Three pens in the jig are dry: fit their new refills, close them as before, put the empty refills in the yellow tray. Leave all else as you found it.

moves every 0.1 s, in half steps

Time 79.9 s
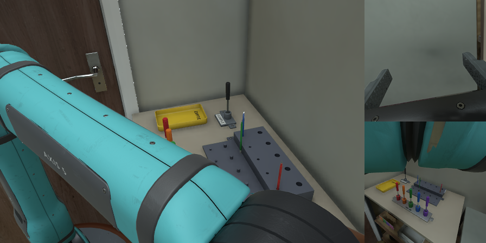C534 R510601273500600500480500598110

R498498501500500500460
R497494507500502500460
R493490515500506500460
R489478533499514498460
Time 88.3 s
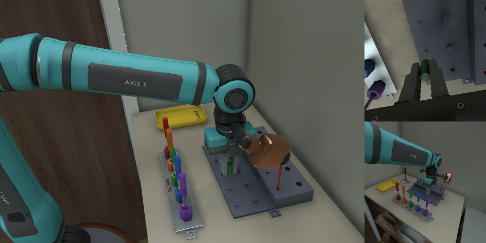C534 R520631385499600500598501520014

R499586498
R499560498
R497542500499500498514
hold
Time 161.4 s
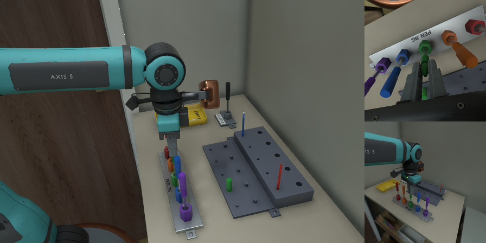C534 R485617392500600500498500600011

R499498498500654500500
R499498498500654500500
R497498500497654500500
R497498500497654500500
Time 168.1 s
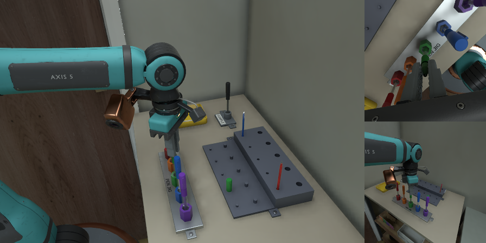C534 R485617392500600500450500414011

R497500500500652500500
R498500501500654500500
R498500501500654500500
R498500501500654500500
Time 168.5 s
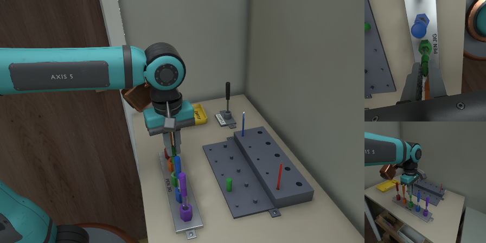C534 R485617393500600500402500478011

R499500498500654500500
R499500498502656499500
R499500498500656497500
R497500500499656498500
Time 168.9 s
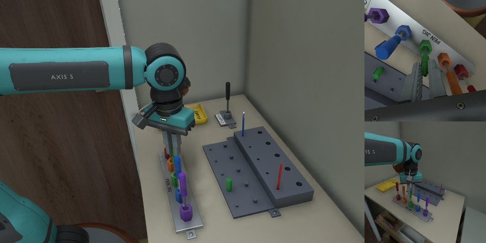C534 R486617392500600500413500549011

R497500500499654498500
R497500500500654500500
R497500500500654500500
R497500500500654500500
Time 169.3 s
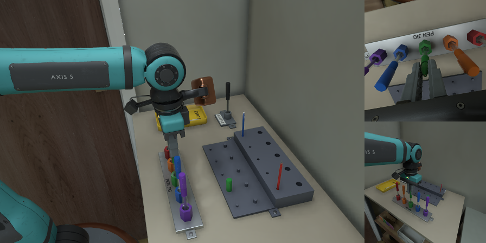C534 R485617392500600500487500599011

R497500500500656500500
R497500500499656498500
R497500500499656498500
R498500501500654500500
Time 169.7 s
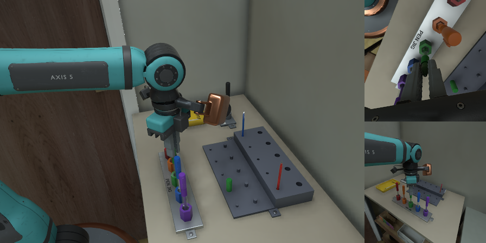C534 R485617392500600500565500576011

R498500501500654500500
R498500501500654500500
R498500501500654500500
R497500500500654500500
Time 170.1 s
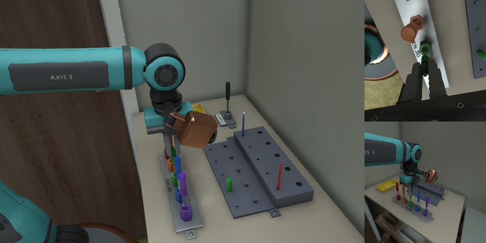C534 R485617392500600500600500504011

R497500500500656500500
R499500498500656500500
R500500500501652502500
R500500500501628502500
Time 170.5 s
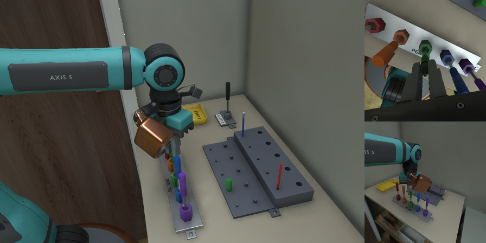C534 R485617392500600500577500436011

R498500501501600502510
R497500500500562500508
hold
hold
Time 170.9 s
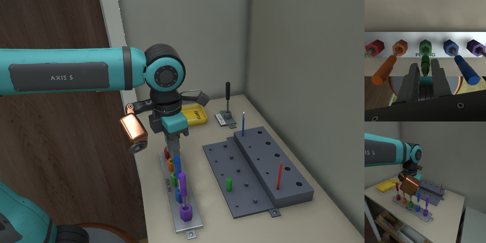C534 R485617392500600500541500409019

hold
hold
hold
R500498500500472500500
R500498500500440500500
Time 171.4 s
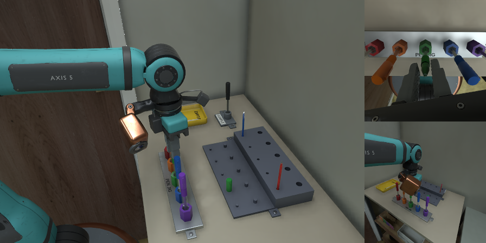C534 R485617392500600500546500411019

R500498500500402500500
R497498500500374500500
R497498500500358500500
R497498500500350500500
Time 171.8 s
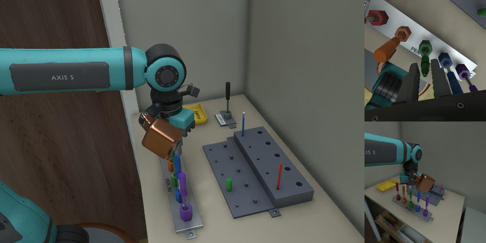C534 R485617392499600500590501457019

R497498500500348500500
R497498500499348498500
R497498500500348497500
R497498500502348499500
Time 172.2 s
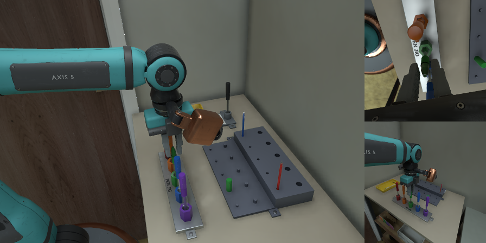C534 R485617393500600500593501536019

R497498500502348499500
R499498498500348500500
R499498498500348500500
R499498498500348500500
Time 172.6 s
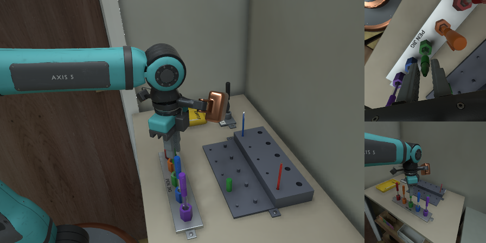C534 R485617392500600499537501593019

R497498500502348499500
R497498500502348499500
R497498500502348499500
R498498501500348500500
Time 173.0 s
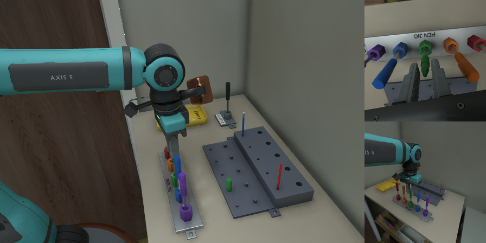C534 R485617392500600500458501591019

R500498500500348500500
R500496500500352500500
R499496498501372502500
R497498500501402502500
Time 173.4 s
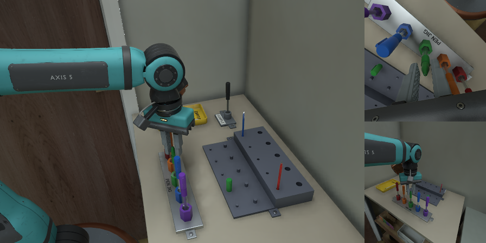C534 R486617392501600500407501536019

R497498500501440502500
R497498500500470500500
R497498500500488500500
R497498500500496500490
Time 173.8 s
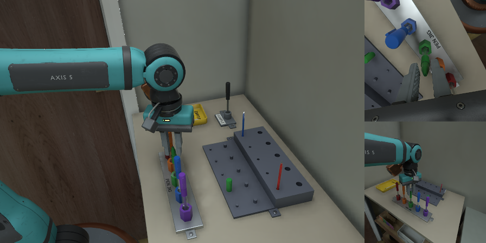C534 R485617392500600500402500518019

hold
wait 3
R500498500500500500497
hold
hold
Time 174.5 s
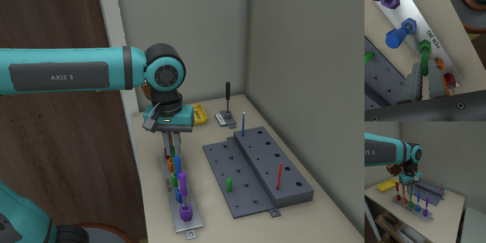C534 R485617392500600500401500517011

hold
R497498500500528500500
R497498500500560500500
R497498500499600498500
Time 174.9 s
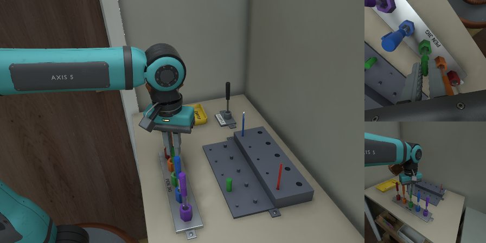C534 R486617392500600500406500533011

R497498500499626498500
R497498500499642498500
R497500500500650500500
R497500500500652500500
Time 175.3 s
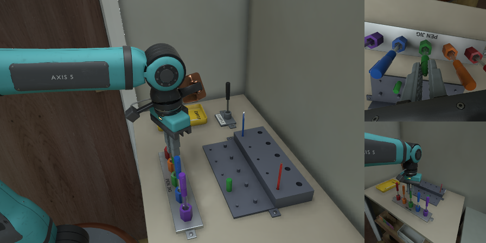C534 R485617392500600500453500588011

R497500500500654500500
R497500500499652498500
R497500500499652498500
R497500500499652498500
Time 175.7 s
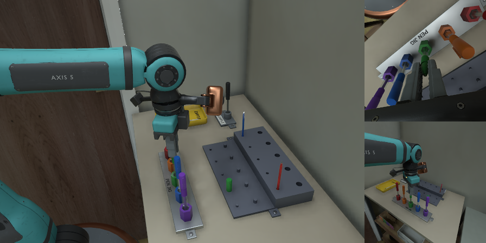C534 R485617392500600500533500595011

R497500500500654500500
R497500500500654500500
R497500500500650500500
R498500501498626501500
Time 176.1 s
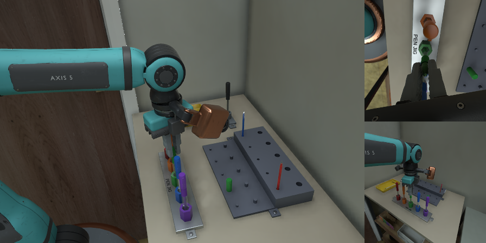C534 R485617392500600500591500541011

R498500501498598501500
R500500500498560501500
R499500498500532500500
hold
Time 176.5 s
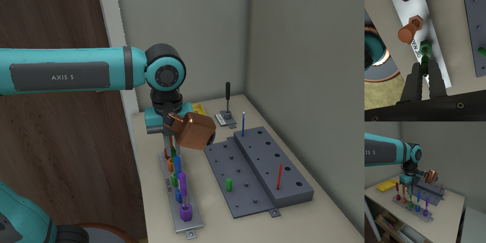C534 R485617393500600500600500509011

hold
hold
hold
R497500500500500500517
hold
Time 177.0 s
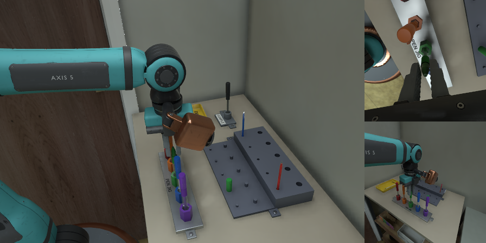C534 R485618392500600500600500507026

hold
hold
R500490500
R500478500
R500458500
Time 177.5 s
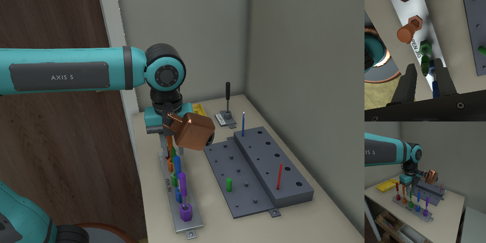C534 R486617392500600500600500507028

R499436498
R517428496500498500500
R546436489500496500500
R582458481500492500500
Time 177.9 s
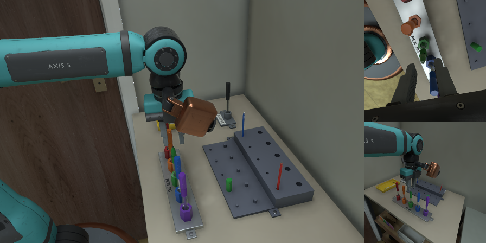C534 R486608392500600500600500508028

R612482474500488500500
R624508471500486500500
R627532471500486500500
R613562473499488498500
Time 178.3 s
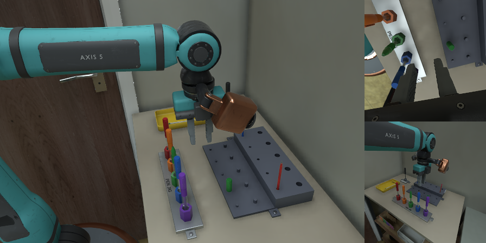C534 R505607388499600500599501515028

R594588477499490498500
R567608484499492498500
R542618490
R521608495
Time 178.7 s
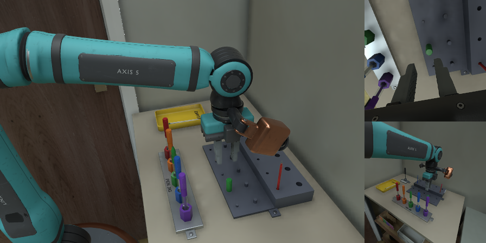C534 R519622385499600500598501520028

R508586497
R502554499
R500526500
hold
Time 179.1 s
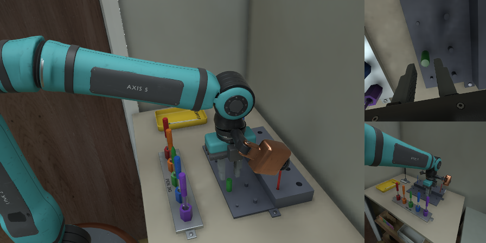C534 R520633385499600500598501520028

hold
hold
hold
R497508500
R497520500
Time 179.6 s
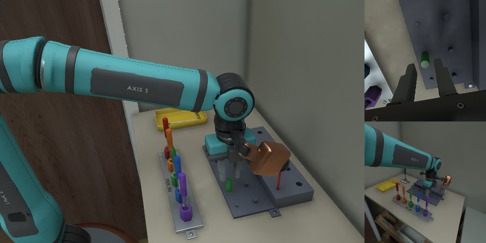C534 R520634385500600500598500520028

R497532500
R498540501
R498540501
R498536501
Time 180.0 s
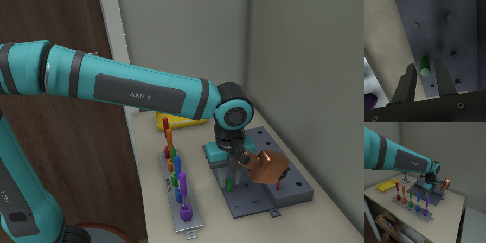C534 R520639385500600500598500520028

R497524500
hold
hold
R497500500500500500481
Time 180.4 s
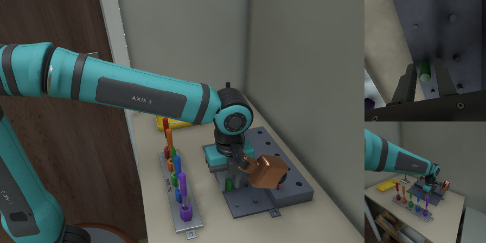C534 R520643385500600500598500520026

hold
hold
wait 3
R500486500
R500468500
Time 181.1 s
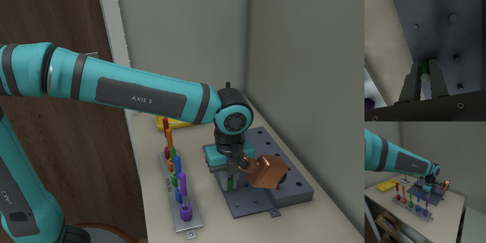C534 R520642385500600500598500520014

R498438501
R496408501
R491384501
R482370503
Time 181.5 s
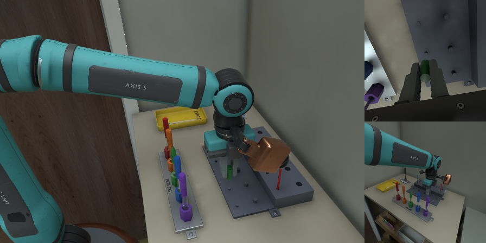C534 R519629385500600500598500520014

R470364506
R453368509
R430380516
R408398519
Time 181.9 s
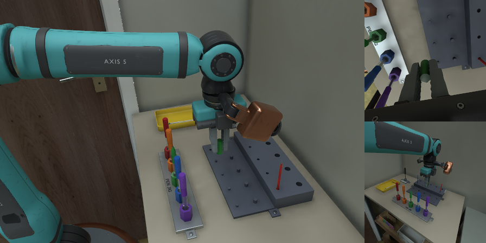C534 R512609386500600500598500520014

R387426524
R377454527
R377486527
R385512525
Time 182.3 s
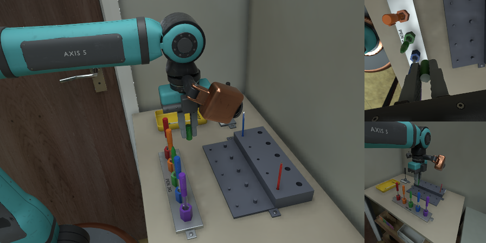C534 R494602391500600499598500520014

R417528518
R448534510
R476526505
hold
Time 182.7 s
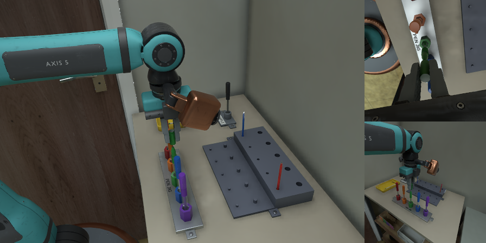C534 R486607392500600500598500520014

hold
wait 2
R497508500
R497518500
R497526500
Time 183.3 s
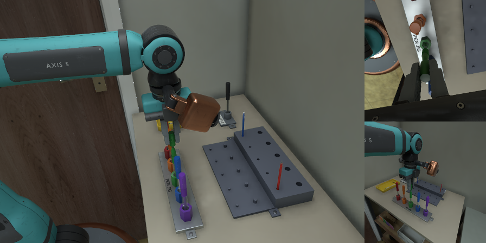C534 R485608393500600500598500520014

R497528500
R499528498
R499526498
R499524498
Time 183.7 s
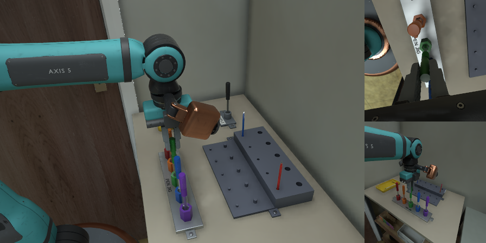C534 R485612392500600500598500520014

R497522500
hold
R498508501
hold
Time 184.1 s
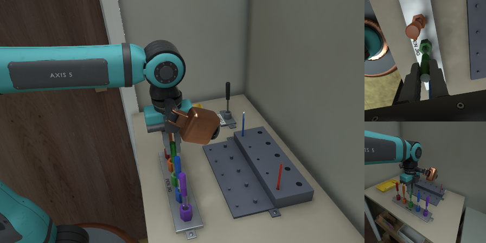C534 R485616392500600500598500520014

hold
R497508500
R497512500
R497518500
R499522498
R500526500
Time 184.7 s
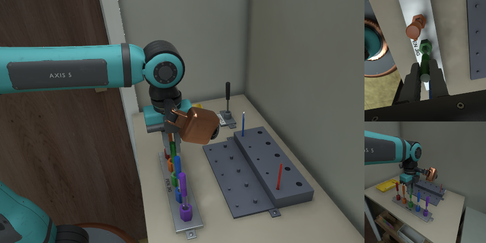C534 R485616392500600500598500520014

R500530500
hold
R497526500
R497518500
R497508500
R500500500
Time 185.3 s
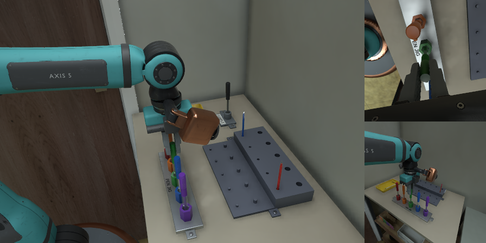C534 R485616392500600500598500520014

R500496500
hold
R497494500
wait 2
R497494500500500500516
